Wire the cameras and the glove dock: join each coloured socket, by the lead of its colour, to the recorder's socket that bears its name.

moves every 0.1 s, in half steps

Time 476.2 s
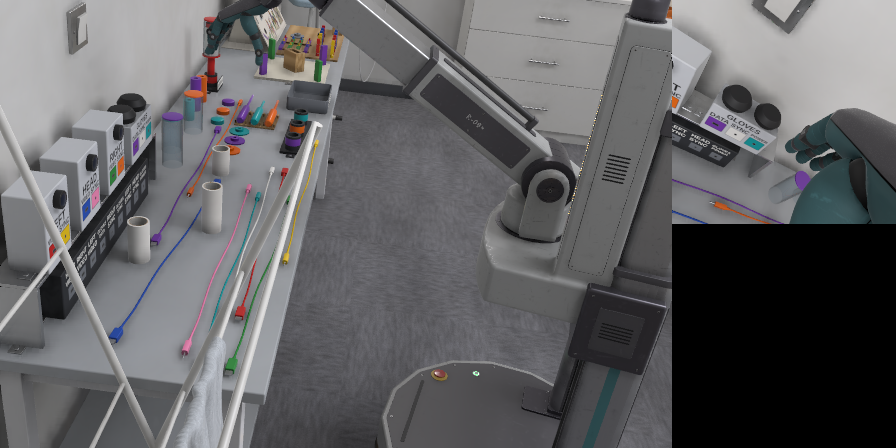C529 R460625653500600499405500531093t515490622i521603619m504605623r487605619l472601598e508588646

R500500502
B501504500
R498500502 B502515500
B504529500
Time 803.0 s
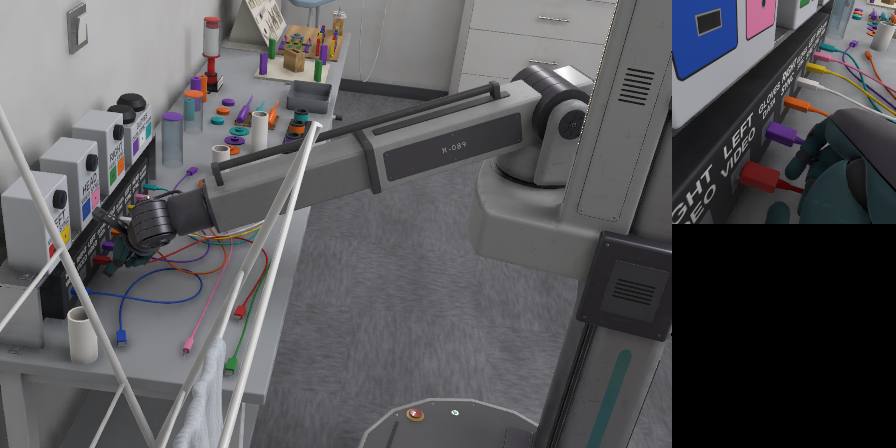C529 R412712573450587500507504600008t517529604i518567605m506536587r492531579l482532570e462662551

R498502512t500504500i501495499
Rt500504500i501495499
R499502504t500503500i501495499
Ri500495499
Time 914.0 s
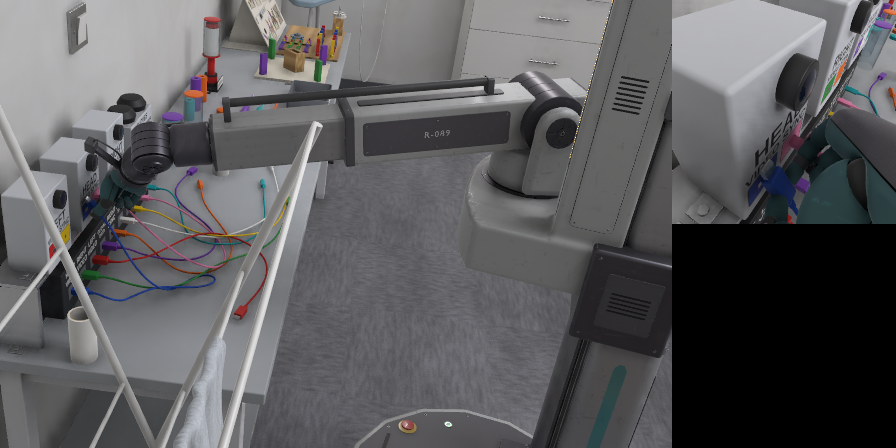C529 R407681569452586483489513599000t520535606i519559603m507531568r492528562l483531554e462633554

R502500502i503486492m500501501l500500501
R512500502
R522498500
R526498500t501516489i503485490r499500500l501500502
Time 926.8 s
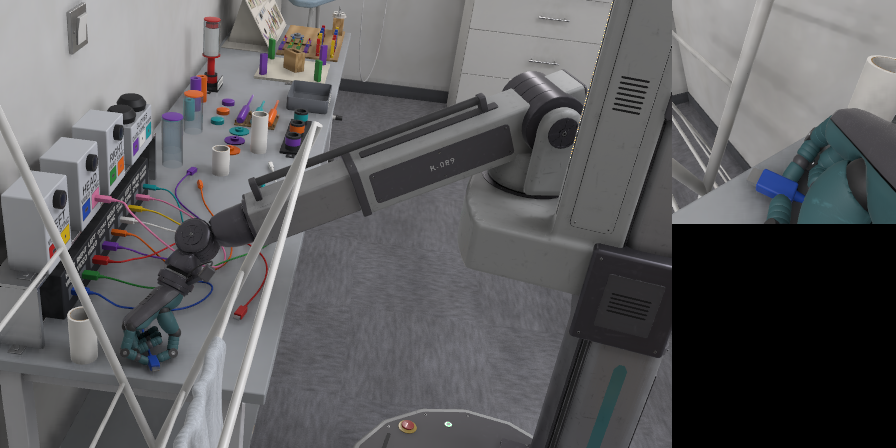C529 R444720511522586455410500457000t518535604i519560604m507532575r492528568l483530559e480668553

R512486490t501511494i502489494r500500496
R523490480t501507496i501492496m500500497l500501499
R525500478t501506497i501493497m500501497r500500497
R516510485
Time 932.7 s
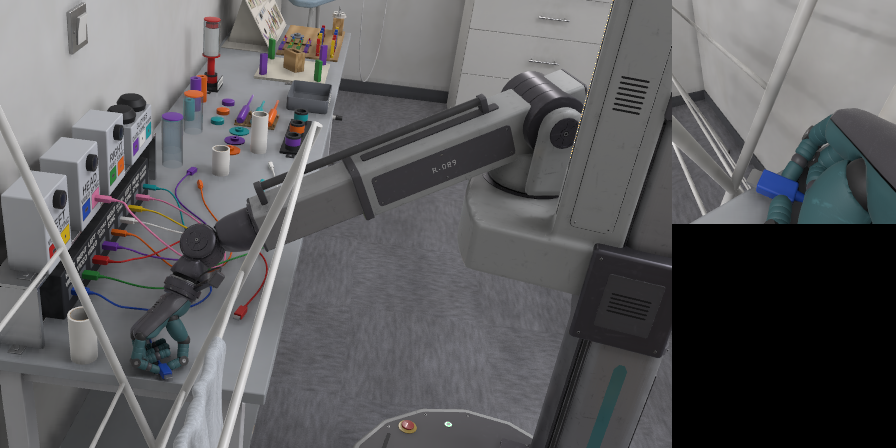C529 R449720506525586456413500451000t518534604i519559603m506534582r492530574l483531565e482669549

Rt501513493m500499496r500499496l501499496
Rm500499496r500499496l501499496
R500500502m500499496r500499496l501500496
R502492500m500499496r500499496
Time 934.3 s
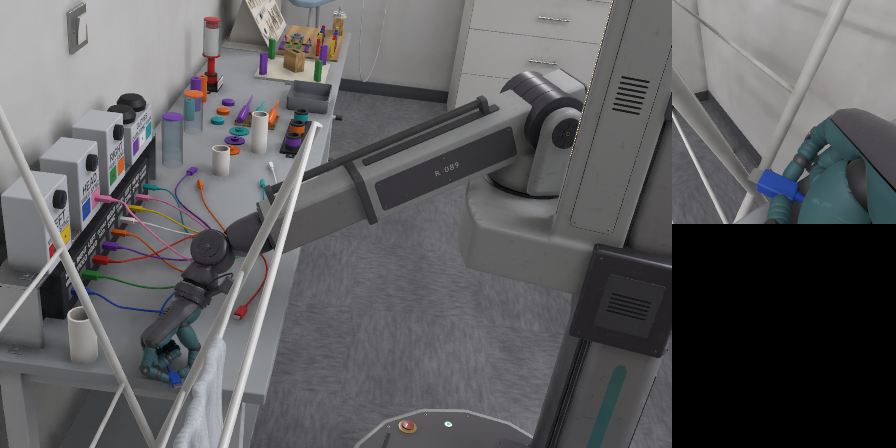C529 R455720501525586456413500451000t518534604i519561605m507533570r492529565l483531556e487668546

Rr500500499
Rt500498500i499500500r500500499
Rt500498500i500501500
Rt499494501i499505501m500500501r500500501
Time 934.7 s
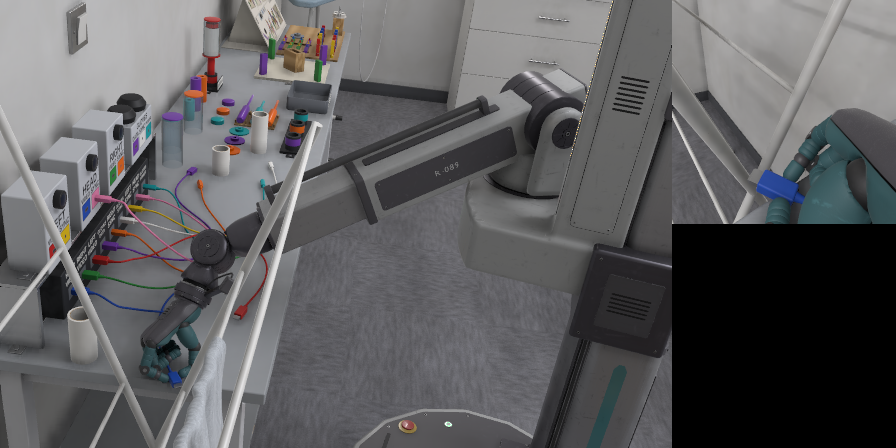C529 R455720501525586456413500451001t518532605i518563605m507533570r492529565l483531556e487668546

Rt499495499i499506500m500502505r500500503l499500502
Rt500497500i500504500m500501511r499502509l499500507
Rt500499499i500501500m500502511l499500510
Rm500501505r499502508l500501508
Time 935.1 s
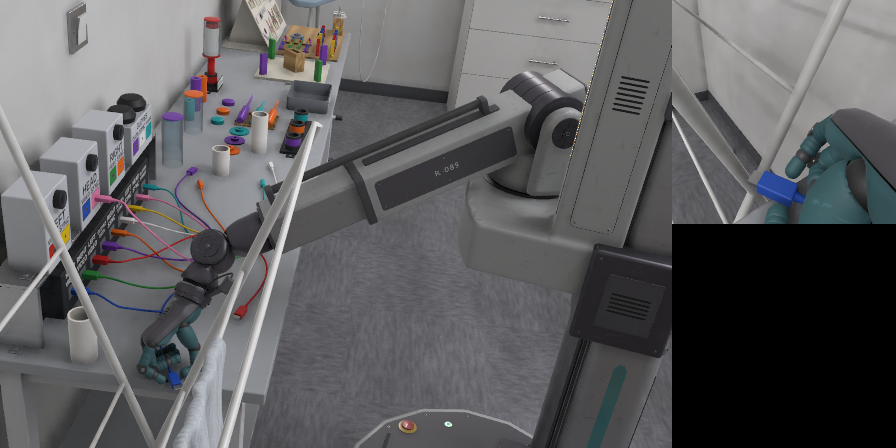C529 R455720501525586456413500451008t517528604i518568605m507534581r492530573l482531564e487668546

Rm500501503r500501505l500501506
Rm500501503l500500505
Rl500501504
Rm500501503r500500501
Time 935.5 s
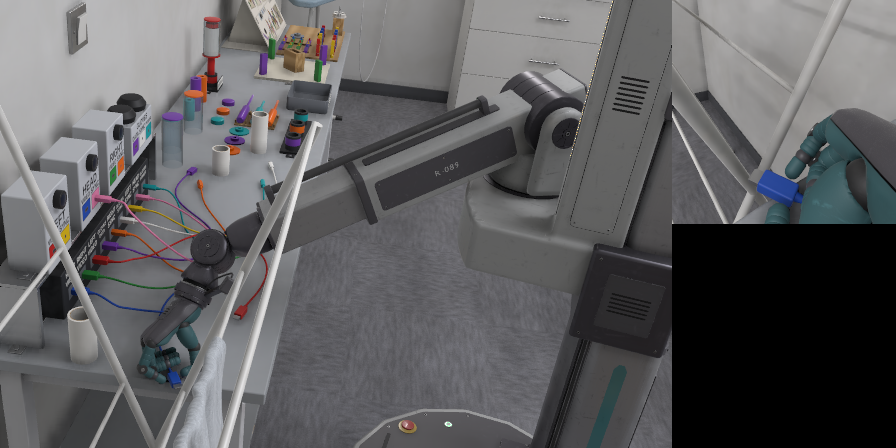C529 R455720501525586456413500451009t517528604i518568605m507535584r492531578l482532569e487668546

Rm499501503
R500492502l500500501
R498480502m500501502
R494474511
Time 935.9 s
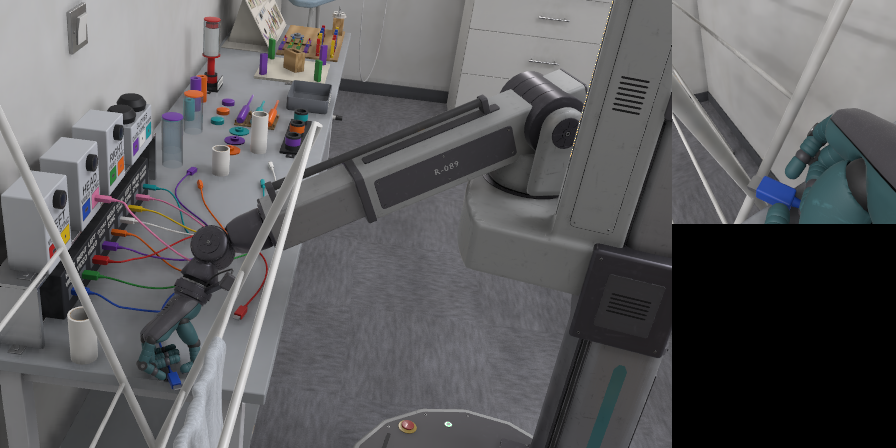C529 R454717501525586456413500451009t517528604i518568605m506536586r492531578l482532570e487666546

R484474525
R475478535
R475486535500502500500
R482492525
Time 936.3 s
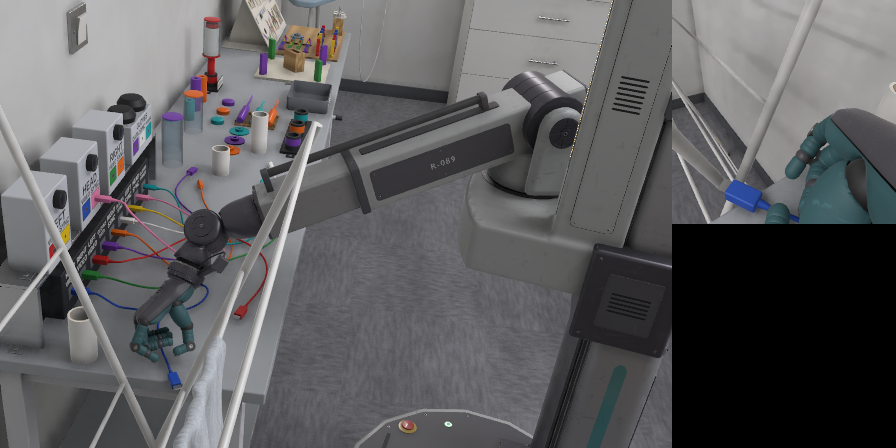C529 R450713508524586456412500452009t517528604i518568605m507536586r492531578l482532570e484663550

hold
hold
R500500502
hold
R504502497500498500500
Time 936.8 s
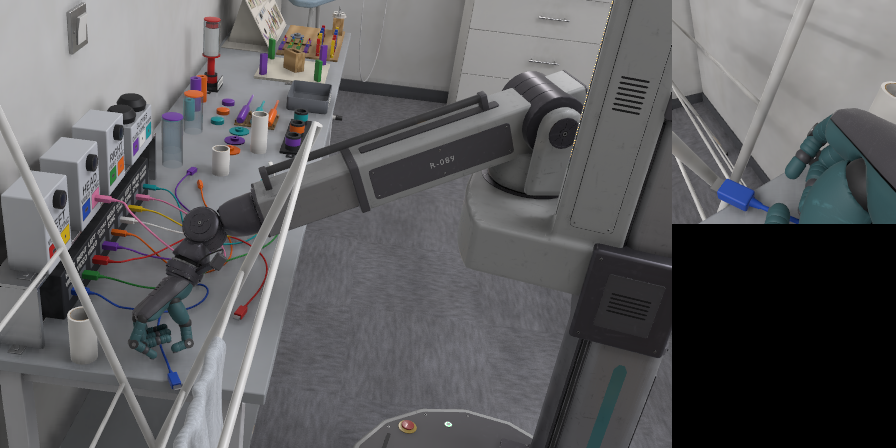C529 R450713508524587456412500452009t517528604i518568605m507536587r492531578l482532570e483662552

R514508486
R520512476500496500500
R522516474
R517516479500498500500
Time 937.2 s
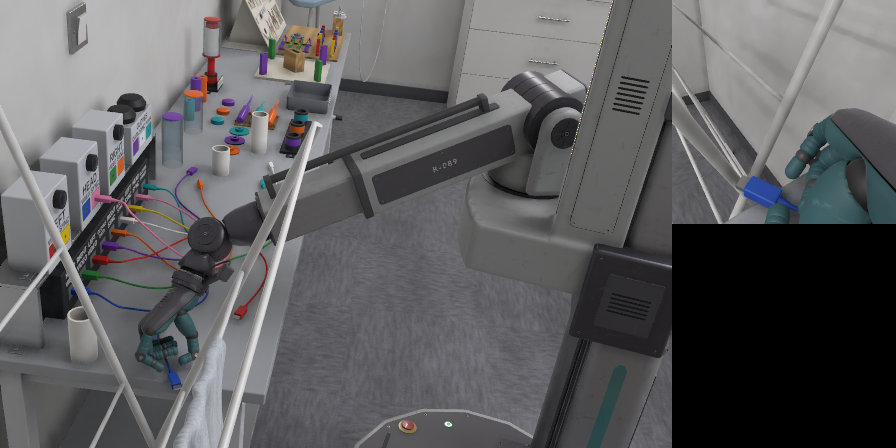C529 R454716503525587457414500450009t517528604i518568605m507536587r492531578l482532570e486664548

R510516488
R505518495498498500500
R502518498
R500514498500500500500
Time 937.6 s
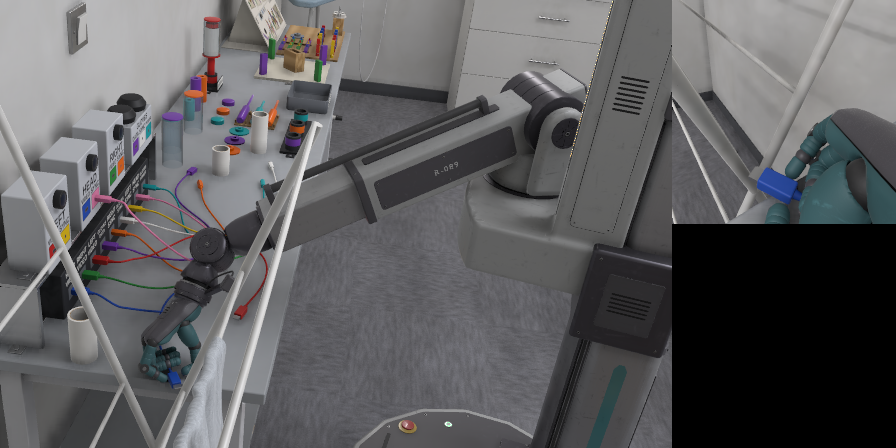C529 R455720502526586457414500449009t517528604i518568605m507536587r492531578l482532570e487668546

hold
hold
R498504502t500500501
R498506502
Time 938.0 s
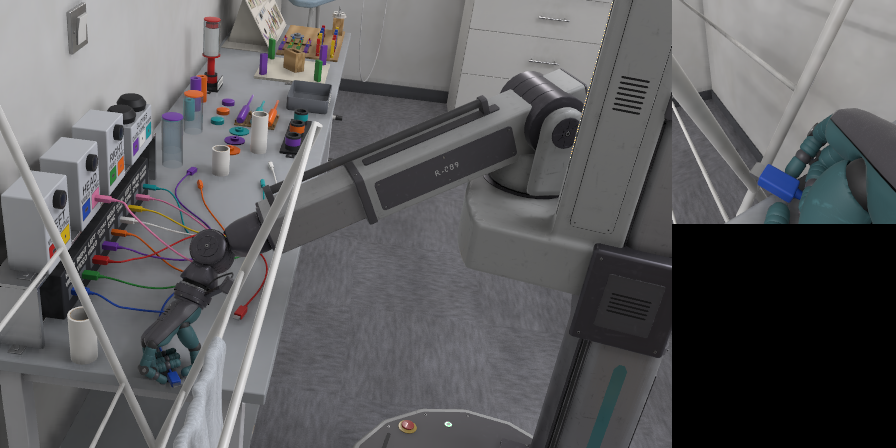C529 R455720502526587457414500449009t518528603i518568605m507536587r492531578l482532570e487668546

hold
R500504500
Rt498500502
hold
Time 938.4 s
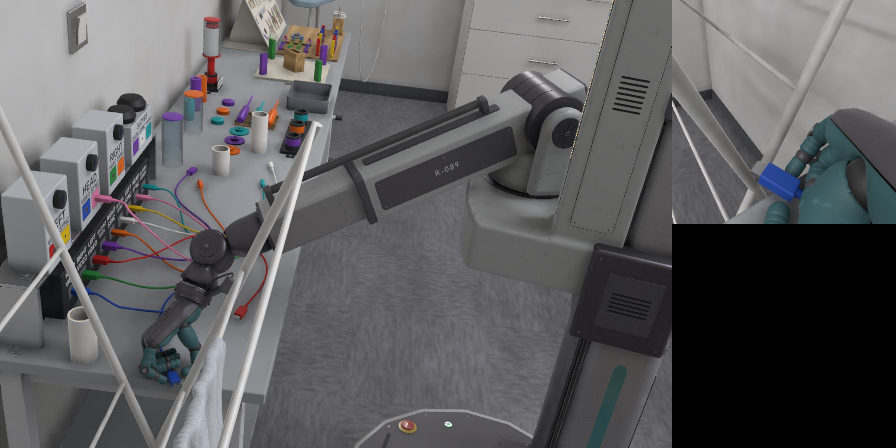C529 R455720502526587457414500449009t518528603i518568605m507536587r492531578l482532570e487668546

Rt499501502i500498500
Rt499504501i500495499
hold
R498504500t499504501i501495499
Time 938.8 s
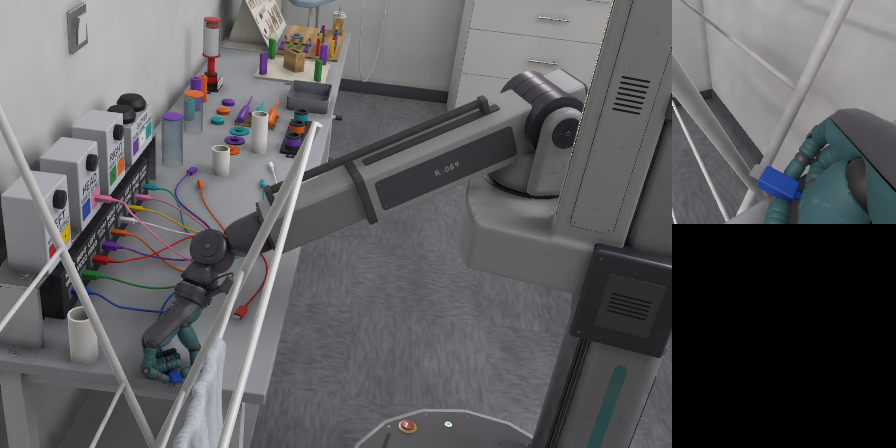C529 R455720502526587457414500449005t519531603i518564605m507536587r492531578l482532570e487668546

Ri501495499
Ri500499500
Rt499502501i500501500
Rt499502499i501495497m500499499r500500498l501500499
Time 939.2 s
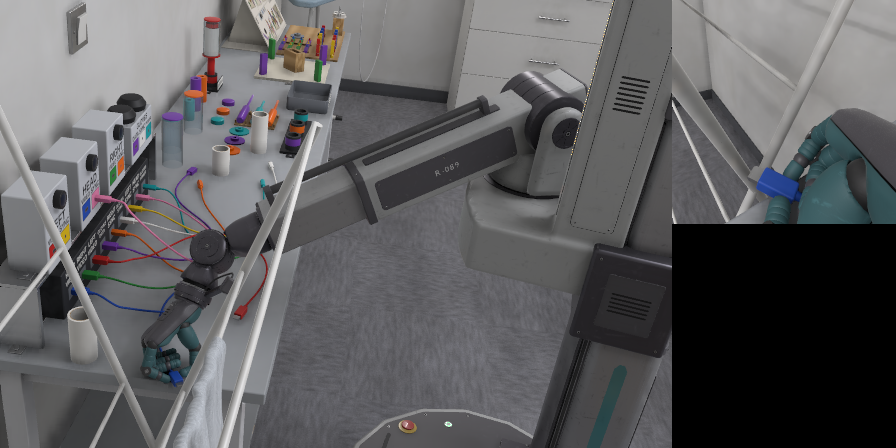C529 R455720501526587457414500449002t519533603i518563605m507537587r492531578l482532570e487668546

Rt500507497i502489494m500498496r500499496l501499497
Rt500511495i503485492l502499496
Rt500511495m500498496r500499496l502499496
Rt500512495m500498496r500499496l502499496
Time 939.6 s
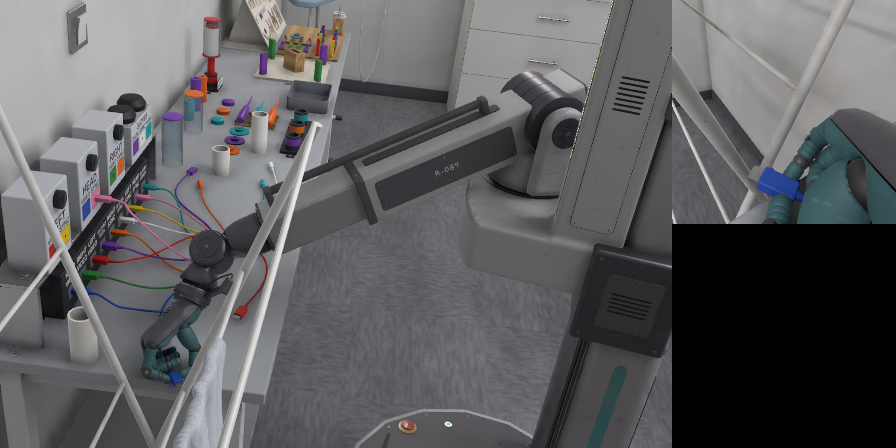C529 R455720501526587457414500449000t519534603i519560604m507534582r492530574l483531566e486669546

Rm500498496r500499496l501499496
Ri503486492m500499496r500499496l501499496
Rm500499496r500499496l501500497
Rm500499496r500499496l500500497
Ri503486491m500499496r500499496
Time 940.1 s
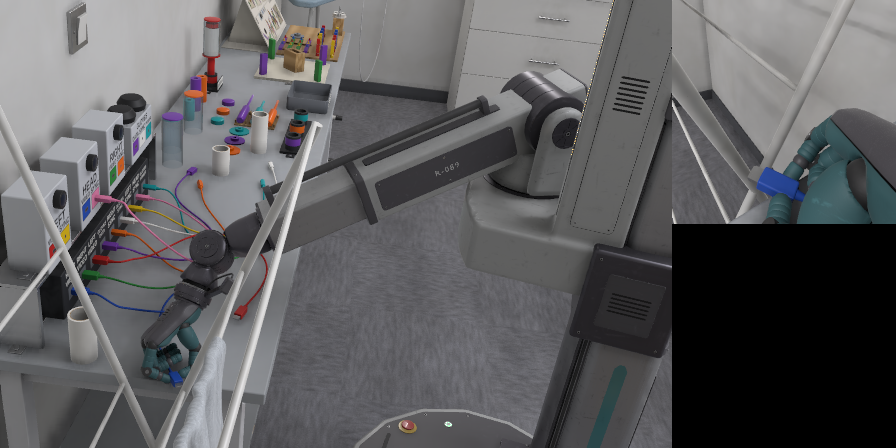C529 R455720501526587457414500449000t519535603i518560605m507533577r492529570l484530561e487668546

Rm500499496r500499496l500500498
hold
Rm500500497r500500497l500501499
hold
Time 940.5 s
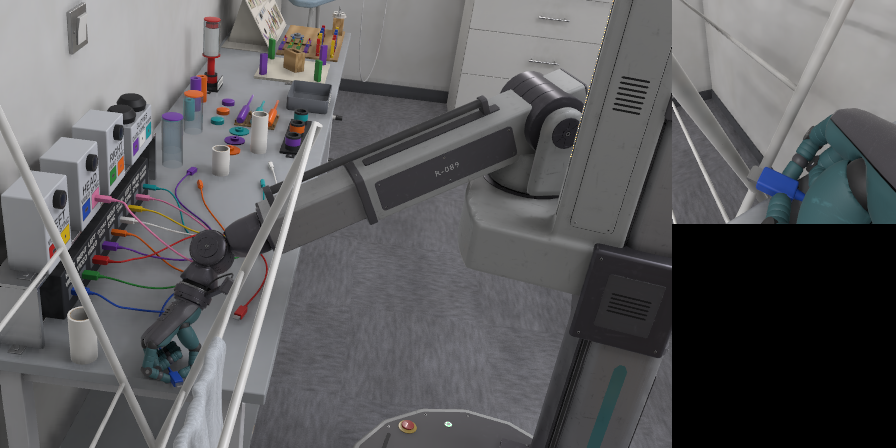C529 R455720501526587457414500449000t519535603i519560604m507532572r492528566l483530558e487669546

R500500502
R504494499m500501498r500501498l501500500
R507486495
R518486487t501509495i502488493r500501497
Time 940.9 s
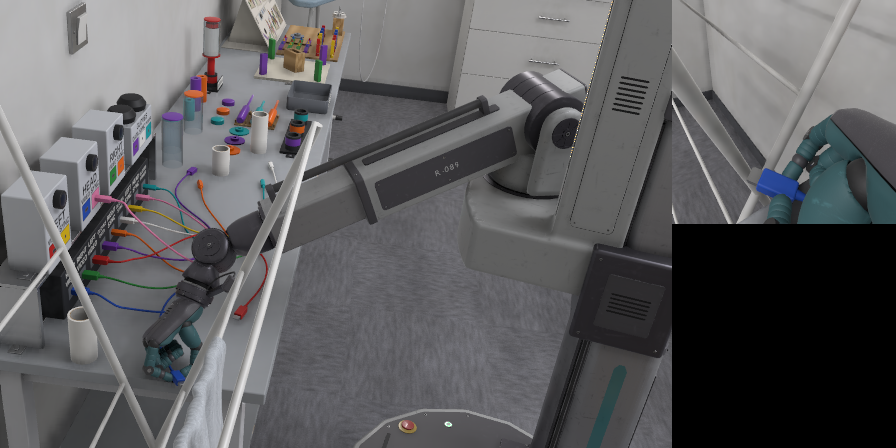C529 R456719501525587457414500449000t518535604i519560604m507532570r492529565l483531557e488667545

R527494481t500505497i501492496
R524506484t500504497i500493496
R511512492
R502510498i500493496
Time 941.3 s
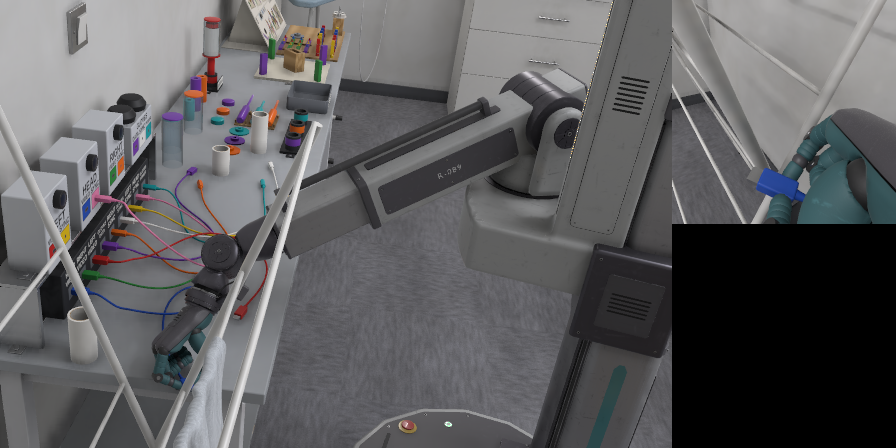C529 R460720497525587457414500449000t518535604i519561605m507533570r493529564l483531557e492668543

hold
R500500502
hold
hold
hold
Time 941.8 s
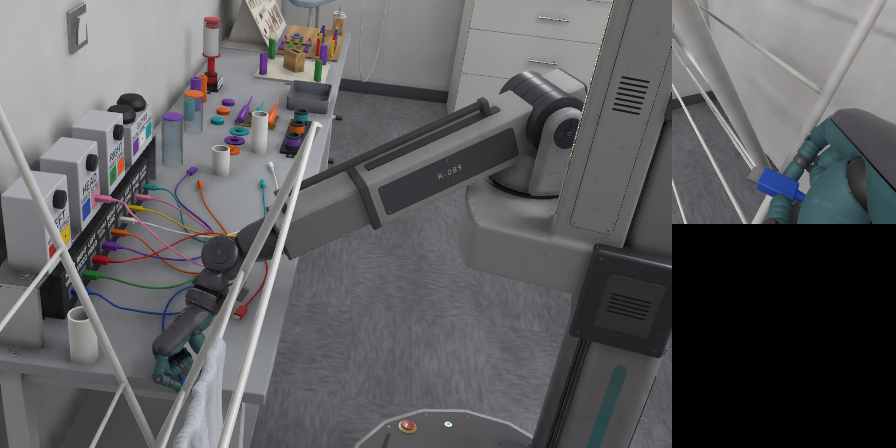C529 R460720497525587457414500449000t518535604i518561605m507533570r493529564l483531557e492668542

Rt500502499i501496498r500500499
Rt500500501i500501500r500499500l501500500
Rt500499500r499500500l500500499
Rr500500499l499500500
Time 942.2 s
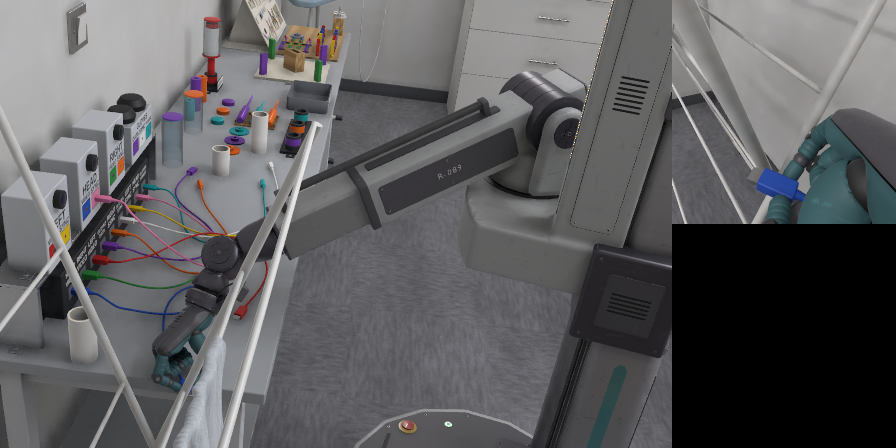C529 R460720497525587457414500449000t518534604i518563605m507533570r492528565l483531556e492668542

Rt500499499i500501500r500501500l500500501
Rt500498500l500500501
Rt500494500i499505500m500500501r500500501l501500501
Rt499493502m500501508r499500506l500499505
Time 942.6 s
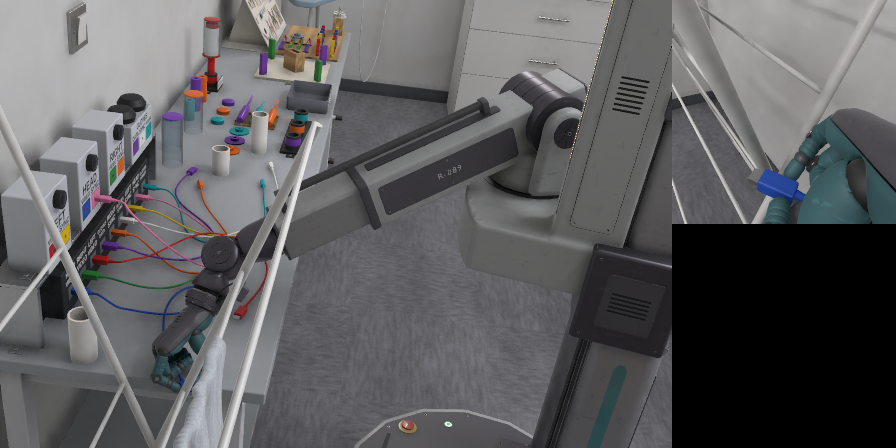C529 R460720497525587457414500449004t519530604i518566605m507533570r493529565l483530557e492668542

Rt499493501m500502509r499501507l500501508
Rt498495500i500501500m500502509r499501505l500500506
Rm499503506r500501503l499502509
Rm500501503r500501503
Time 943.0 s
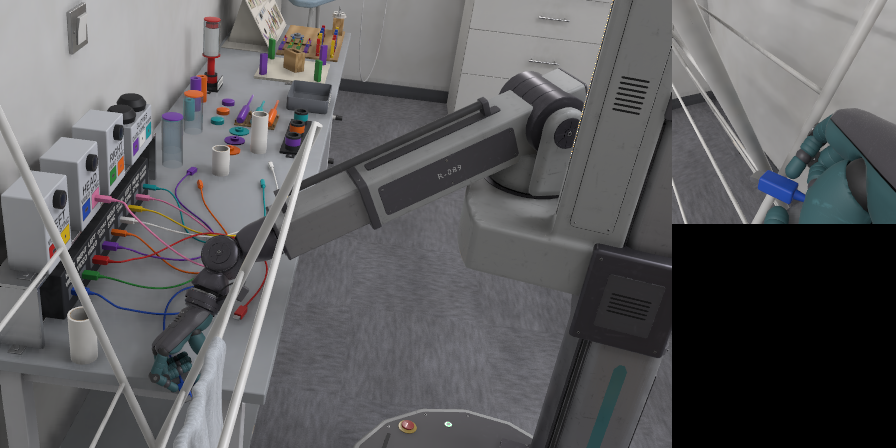C529 R460720497526587457414500449012t518525603i518568605m506535581r492530573l482531566e492668542

Rt499499501m500501503r500501503
Rt499500501m500501503r499501503
Rt499501501r499501503l501501502
Rm500501502
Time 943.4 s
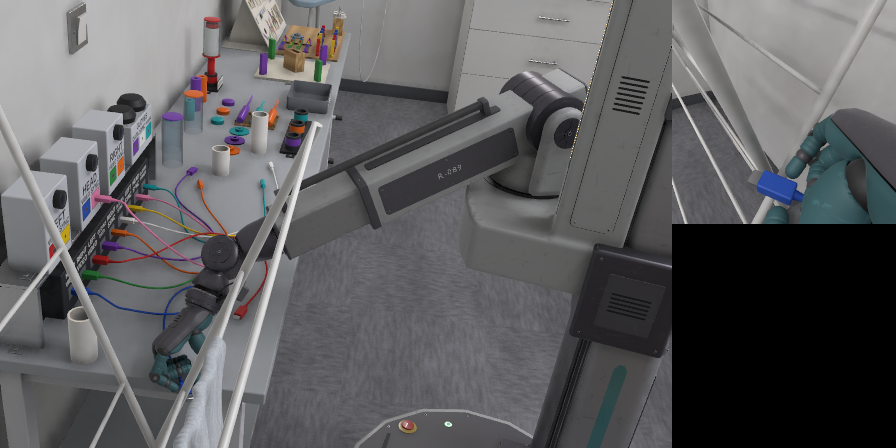C529 R460720497526587457414500449012t517526604i518568605m507536584r491532577l482532570e492668542

R498496502t499501500m500500502r500500501
R498484502t499501500
R493474509t500502500m500500502
R481470521500496500500
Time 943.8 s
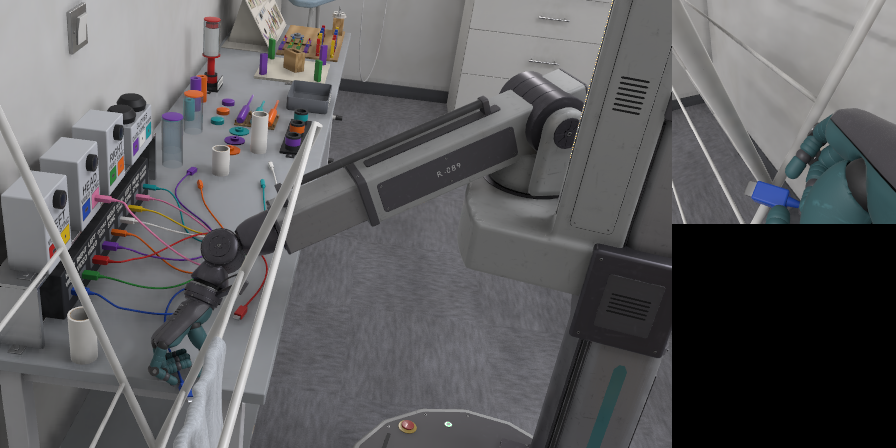C529 R459716498526587457414500449010t517527604i518568605m507536586r491532578l482532570e492665543

R475476531
R473484533500496500500
R480488526498496500500
hold
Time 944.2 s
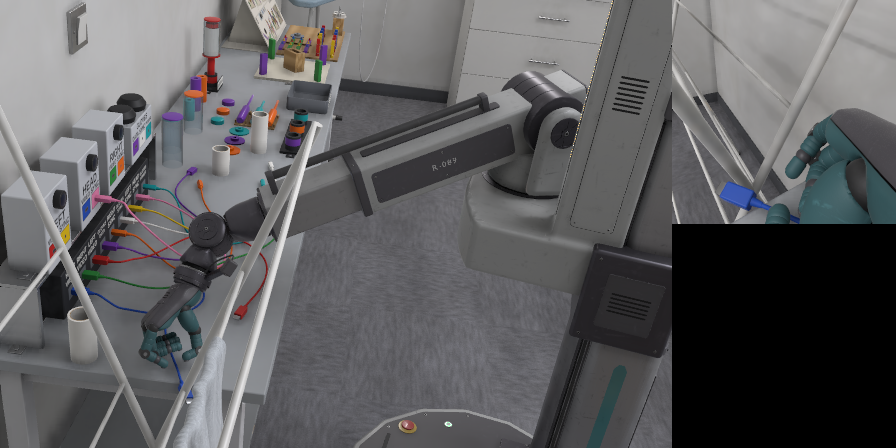C529 R455713504527586458416500446009t517528604i518568605m507536586r491532578l482532570e486662548

R497500505
hold
hold
R509504492500502500500t500502500i500498500
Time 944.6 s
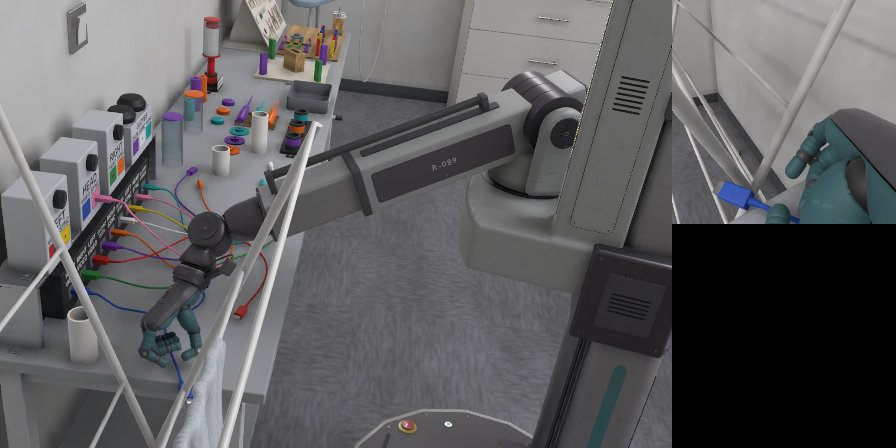C529 R455713504527586458416500446009t517528604i518568605m507536586r491532578l482532570e486663549

R519508483502504500500t501504498i501495498m500500499r500499499l501500500
R525512478t501500500i500499500m500500501r500499500
R521512480500504500500t500501499i500497499
R514514487t501507497i502492496m500499497r500499497l501500498
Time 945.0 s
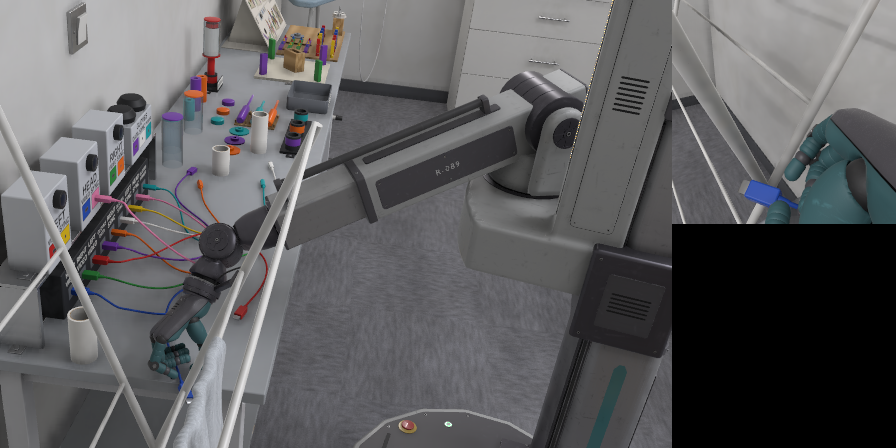C529 R460716499526587457414500449005t517530603i518564604m507536587r491531578l482532570e491664544

R507518495t500499500i500499500m499500500r500500499l500500501
R504518497t500499501i499503501r500501500
R502516498m500501502r500501501
R500510500
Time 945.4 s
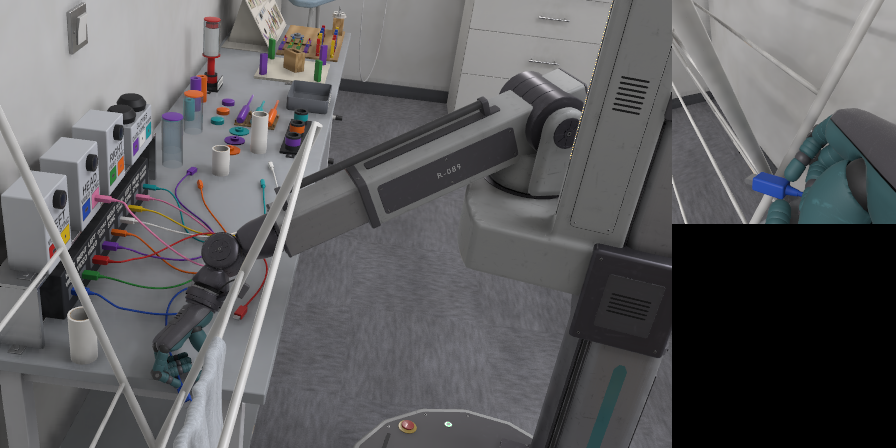C529 R460719498526587457414500449005t518530604i518565605m506536587r491532578l482532571e492667543

hold
hold
hold
hold
R498502500
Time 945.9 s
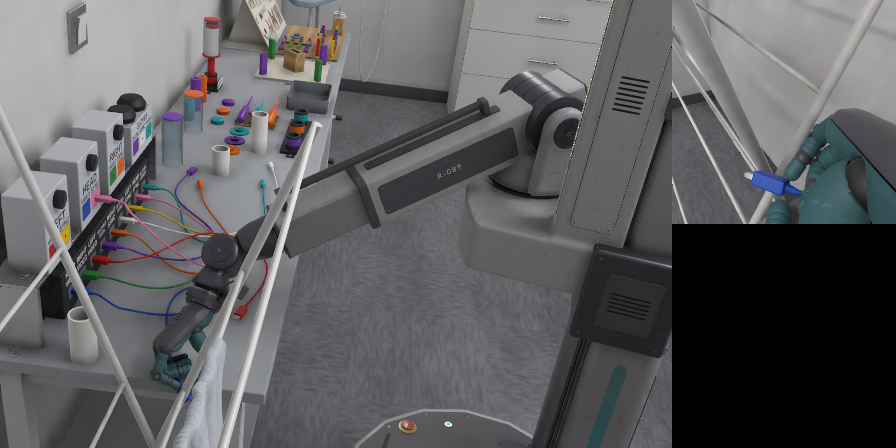C529 R460720498526587457414500449006t518530604i518565605m507537587r491532578l482532571e492668543

R498504500
R500504502
hold
hold
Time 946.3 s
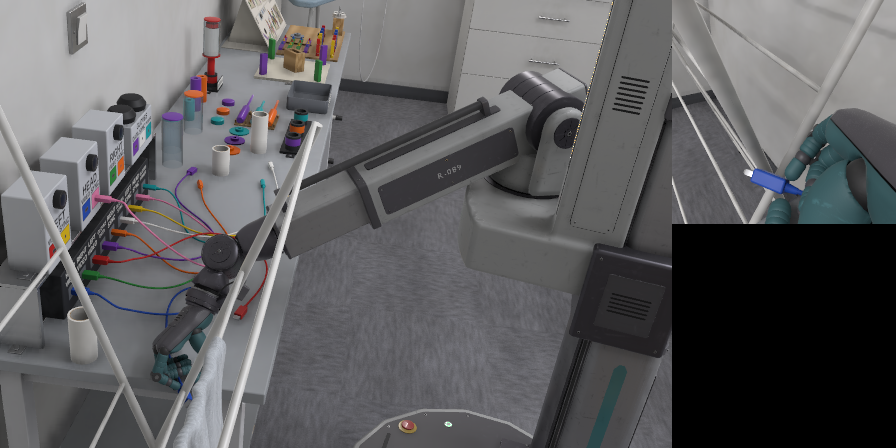C529 R460720498526587457414500449005t518531603i518566605m507537587r491532578l482532571e492668543

Rt499499501
R498500502t499501501i500499500
R498492502i500498499l501501500
R498482502t500507498i501493497m500499497r500499497l501500498
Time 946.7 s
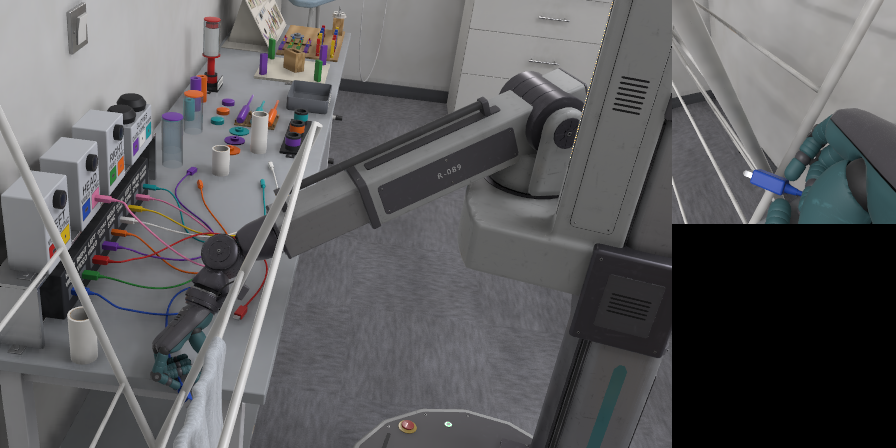C529 R460720498526587457414500449004t517531604i518565605m507537587r491532578l482532571e492668543

R495476509502504500500t501513494i502487493m500498496r500499496l502499496
R492476515504508501500t502513494i503487494m500498496r500499496l502499496
R487482529507514505500t500495502i499505503m500501502r500500502l500501502
R480486540511518506500l500501502
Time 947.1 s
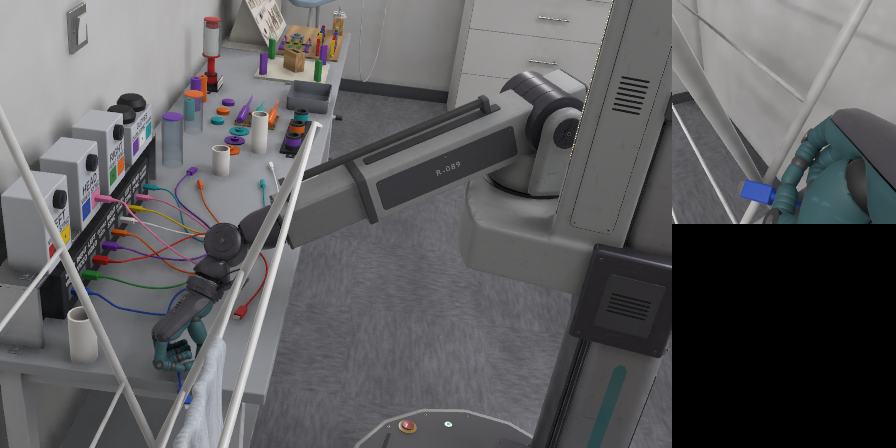C529 R459715501522588459411500454000t518541600i520555600m507535583r492531576l483531567e493663544

R477488544513520506500t499491504
R477488544513522506500l500501502
R480490538513520506500
R485492529511514506500
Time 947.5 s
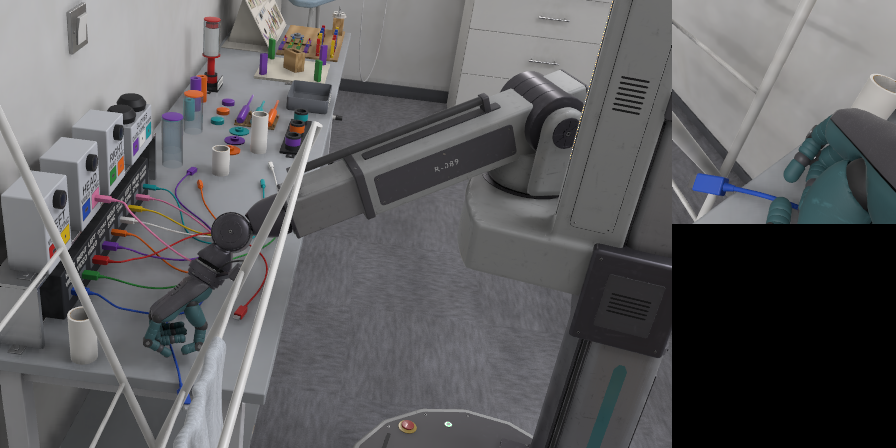C529 R454713510512593465405500468003t518532604i518563605m507537586r492531579l482532570e495659546

R493496517507508503500l500500501
Rr500500499
R498500502
hold
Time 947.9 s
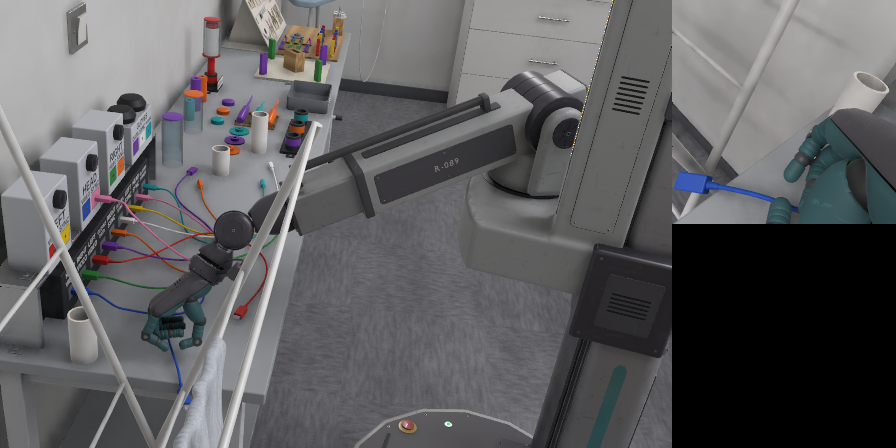C529 R453712512510594467404500471003t518532604i518563605m507537586r492531578l482532570e496658547

R500500500
R503506493500494502500
R506512485502488502500
R507516479504484501500
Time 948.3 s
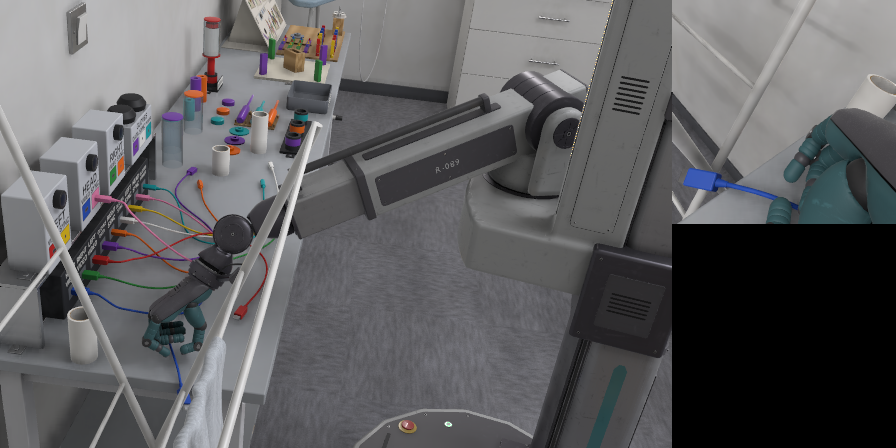C529 R454714510511594469406500466003t518532604i518563605m507537586r492531578l482532570e496659545

R509516478504484501500
R506516485502490502500
R503516493500494500500
R500516500
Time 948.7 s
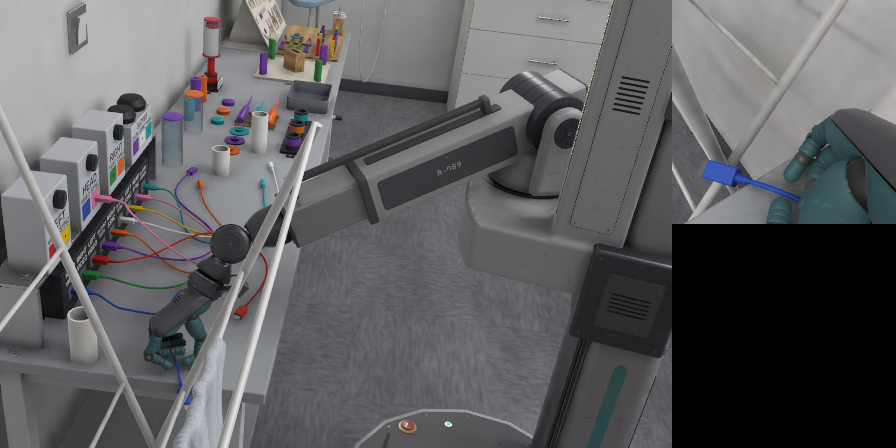C529 R455718507512595472409500459003t518532604i518563605m507537586r492531578l482532570e495662543

R498516502
hold
hold
R500500502
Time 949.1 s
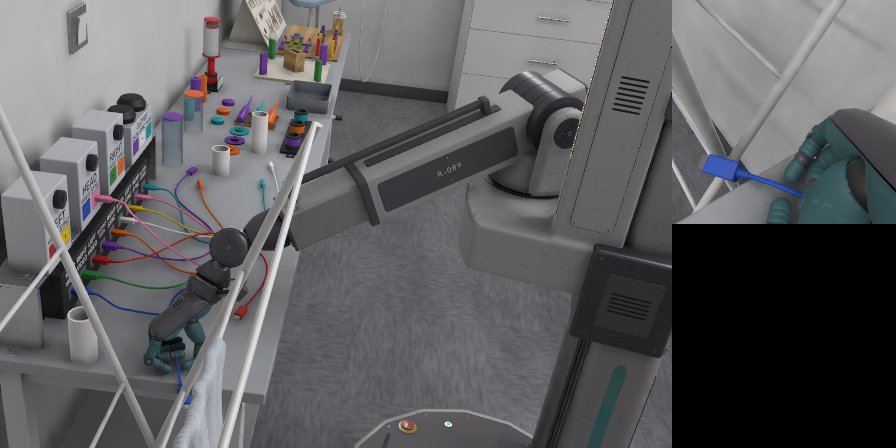C529 R455720507512595471409500459003t518532604i518563605m507537586r492531578l482532570e495663543

hold
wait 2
Rt500503500i500497499
Rt500505500i501495499
hold
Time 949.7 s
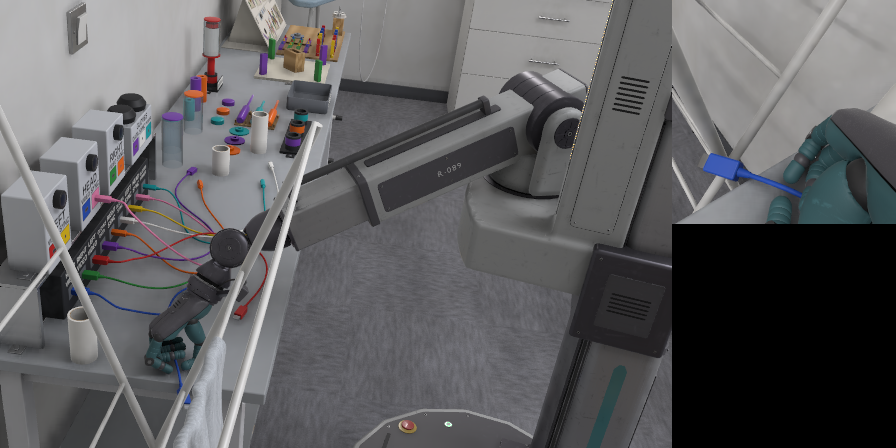C529 R455720507512595471409500459000t518535604i518561604m507537586r492531578l482532570e495663543

Ri501496499
Ri500496499
Rt500501500i500496499
Rt500502500i500496499
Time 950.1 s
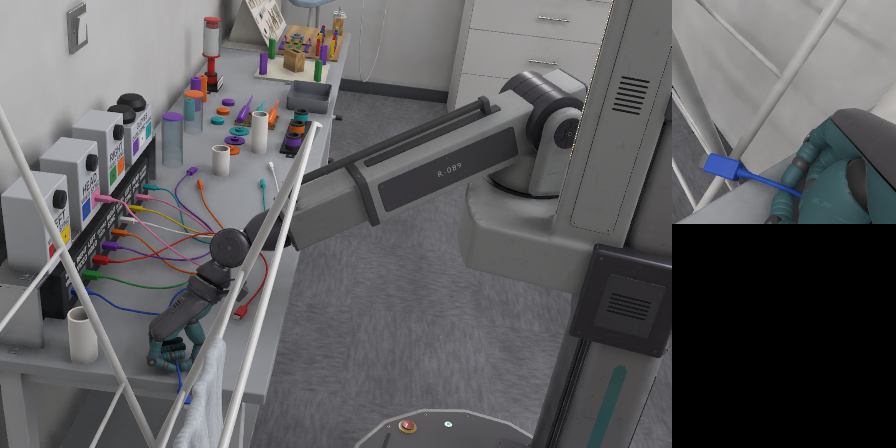C529 R455720507512595471409500459000t518538604i519556603m507537586r492531578l482532570e495663543

Rt500503500i501496499
Rt500504500i501496499
Ri501496499
Rt500501500i500499499
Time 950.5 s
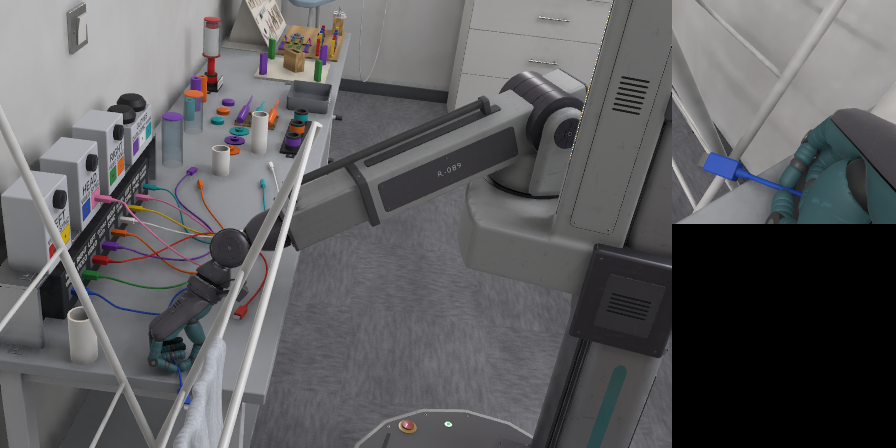C529 R455720507512595471409500459000t518539605i520555604m507537586r492531578l482532570e495663543

Rt500502498i500496497m500499499r500500498l500500499
Rt501505496i501493495m500498496r500499496l501499497
Rt501507495i502492494l502499496
Rm500498496r500499496l502499496
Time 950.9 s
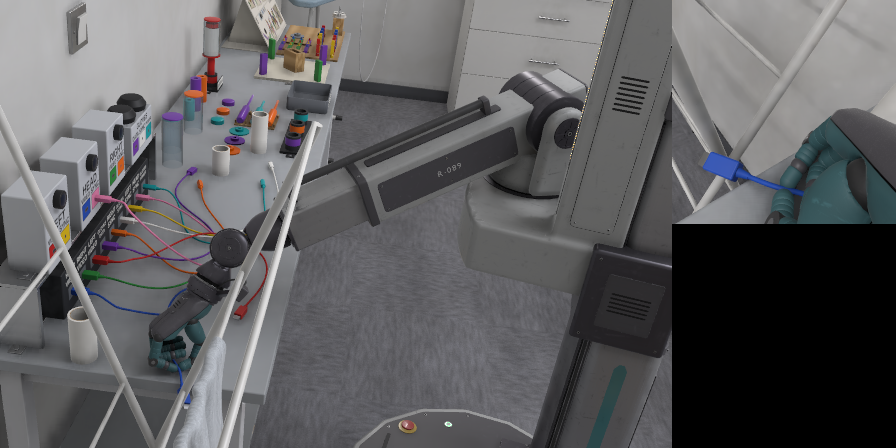C529 R455720507512595471409500459000t518539604i520554603m507535583r492531576l482532568e495663543

Rm500498496r500499496l502499496
Rm500498496r500499496l501499496
Rm500499496r500499496l501499496
Rm500499496r500499496l501499496
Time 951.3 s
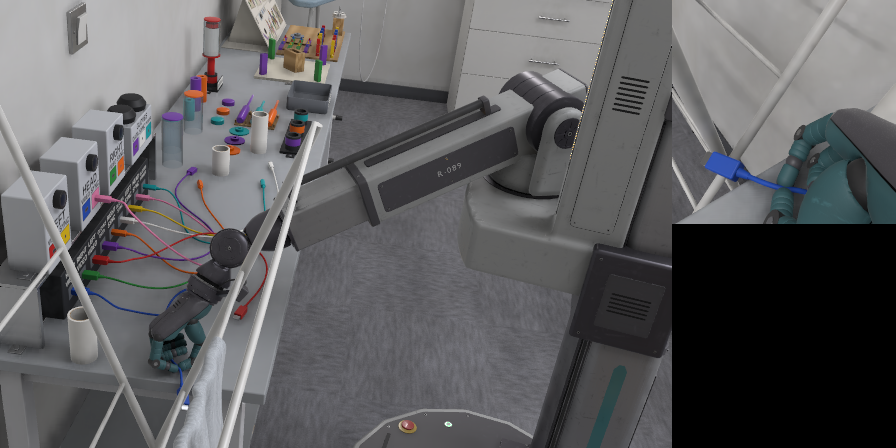C529 R455720507512595471409500459000t519540603i522554603m507533579r492529572l484530562e495663543

R498494502m500499496r500499496
R499484504500502500500m500499496r500499496l500500498
R497476505m500499496r500499496
R496472503500504500500m500500496r500500496l500501499
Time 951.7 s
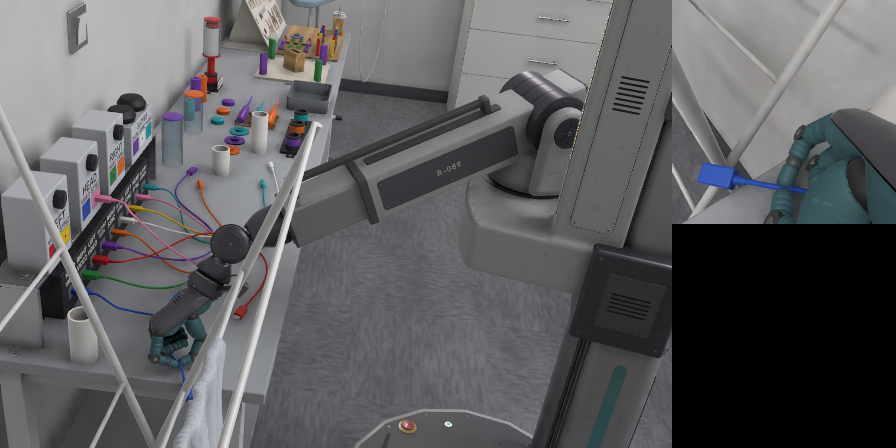C529 R455717507512595471408500460000t519540603i522554603m507532574r492528568l484530559e495661543

R496472503l500501499
R499474504500502500500m500501498r500500497l500501499
R497474509500504500500m500501498r500500497
R498476514500508500500
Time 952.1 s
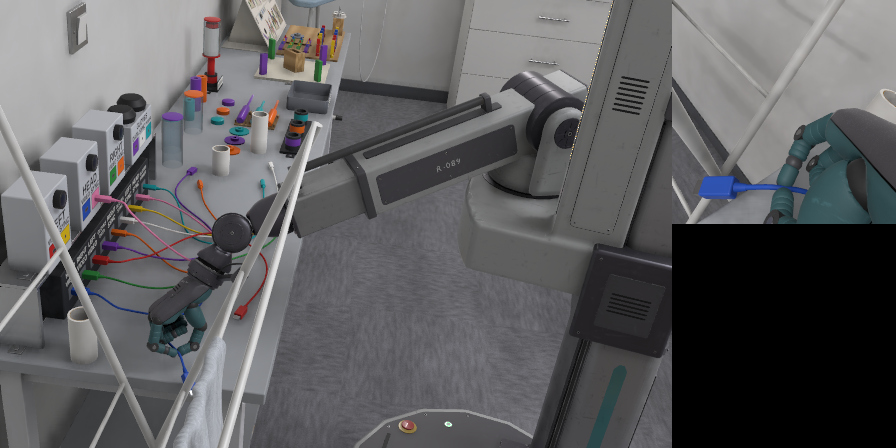C529 R454711508511595471407500462000t519540603i522554603m507532571r492528565l483531557e496656543

R498480523500510500500
R499488531500512500500r499501498
R500496535500514498500
R500498536500516498500
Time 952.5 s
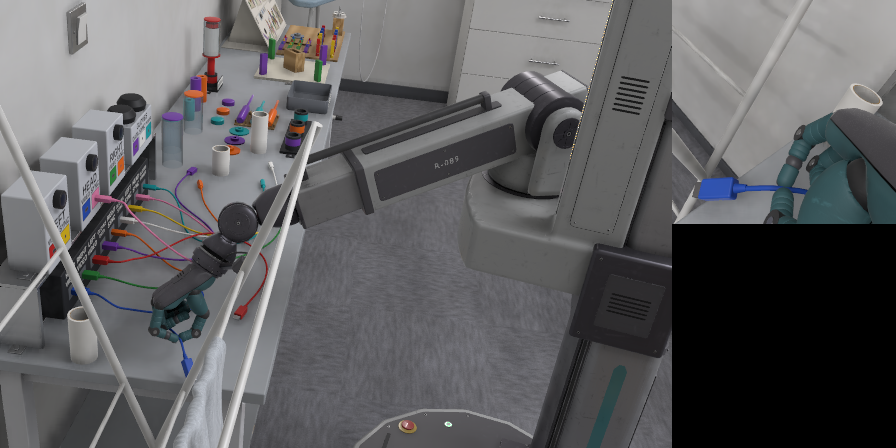C529 R454708513509595470404500471000t519540603i522554603m507533570r492529564l483531557e498654546

R500498538500516500500
R500498538500514500500
R500496536500514500500
R498496537500514500500
